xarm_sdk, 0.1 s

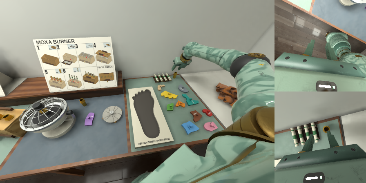R 563 -660 111, 41 -17 -90, -40 -92 -1, 44. L 385 364 260, 0 2 -100, -20 -98 -2, 38. Base. Head -32 45. Camera 165 -43 505, 61 -37 -70, -52 -85 0
right.set_servo_cartesian([562.7, -660.0, 110.7, -179.5, -26.0, -23.8])
right.set_gripper_position(344)
left.set_servo_cartesian([384.8, 364.3, 259.7, -179.1, 0.2, -11.7])
left.set_gripper_position(291)
base.move(0.0, 0.0, 0.0)
head.move(-31.6, 44.7)

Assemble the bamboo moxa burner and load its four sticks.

right.set_servo_cartesian([562.5, -659.6, 111.1, -179.6, -26.1, -23.8])
left.set_servo_cartesian([384.6, 364.6, 259.7, -179.1, 0.2, -11.7])
base.move(0.1, -20.3, 0.6)
head.move(-31.4, 44.7)
